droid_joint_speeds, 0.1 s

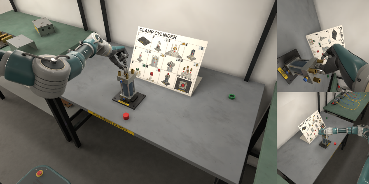R joints 43 53 -58 83 24 -48 16, 637 -362 197, 16 -48 -86, 95 31 0, 10, tips 15 30 124, 15 64 125, 7 45 64, -10 43 59, -22 41 52. Torso joints 900. Base. Camera -12 -885 771, 61 42 -67, 52 -85 -6

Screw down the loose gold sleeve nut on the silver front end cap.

[0.03, -0.01, -0.02, -0.03, 0.04, 0.01, -0.06, 0.90, 0.000, 0.000, 0.000, 0.000, 0.000, 0.000, 0.000, -0.020, 0.043, 0.000, 0.000, 0.000, 0.007, -0.021, 0.061, 0.000, 0.000, 0.000, 0.00]
